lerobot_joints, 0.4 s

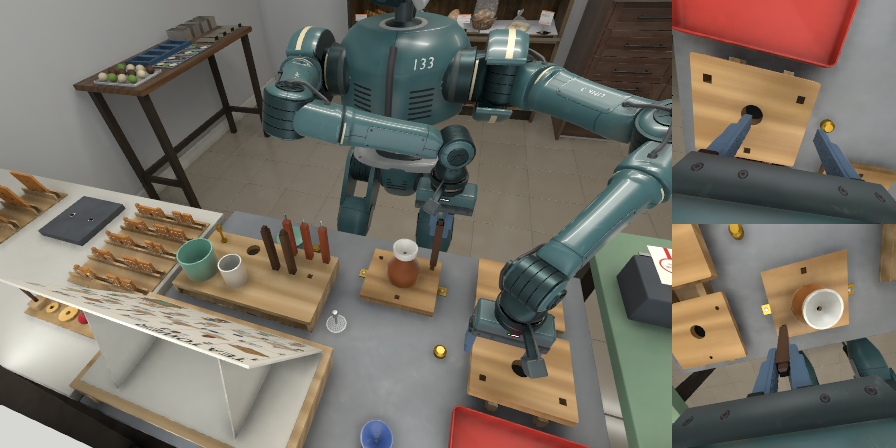R joints 98 -13 -102 93 -83 76 105, 290 149 874, 0 0 -100, -1 -100 0, 15. L joints 96 46 -118 88 -84 67 38, 504 284 804, 0 0 -100, -2 -100 0, 87. Torso joints 338. Base. Camera 851 144 1418, -66 -28 -69, -32 94 -7
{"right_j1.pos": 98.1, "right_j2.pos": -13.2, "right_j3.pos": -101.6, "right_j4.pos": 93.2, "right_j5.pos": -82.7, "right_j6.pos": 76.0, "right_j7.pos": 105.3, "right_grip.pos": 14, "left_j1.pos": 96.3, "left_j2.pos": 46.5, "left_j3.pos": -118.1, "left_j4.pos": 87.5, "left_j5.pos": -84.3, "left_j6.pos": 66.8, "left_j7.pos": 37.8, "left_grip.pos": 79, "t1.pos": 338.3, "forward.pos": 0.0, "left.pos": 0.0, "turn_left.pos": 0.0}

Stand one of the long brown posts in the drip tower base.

{"right_j1.pos": 97.1, "right_j2.pos": -13.4, "right_j3.pos": -102.4, "right_j4.pos": 92.4, "right_j5.pos": -82.8, "right_j6.pos": 75.6, "right_j7.pos": 104.7, "right_grip.pos": 7, "left_j1.pos": 96.3, "left_j2.pos": 46.5, "left_j3.pos": -118.1, "left_j4.pos": 87.5, "left_j5.pos": -84.3, "left_j6.pos": 66.8, "left_j7.pos": 37.8, "left_grip.pos": 79, "t1.pos": 338.3, "forward.pos": -0.1, "left.pos": 0.0, "turn_left.pos": 0.0}
